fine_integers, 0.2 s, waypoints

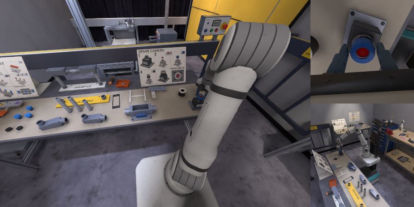R 458 -264 94, 0 0 -100, -93 -36 0, 50. Base. Head -10 48. Camera 1 136 597, 66 -12 -74, -17 -98 0
45831,-26410,9364,25888,-17765,84,5029,0,0,0,-1738,8376

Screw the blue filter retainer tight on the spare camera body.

45839,-26413,9444,28756,-12629,87,5029,-1,0,-2,-1733,8378
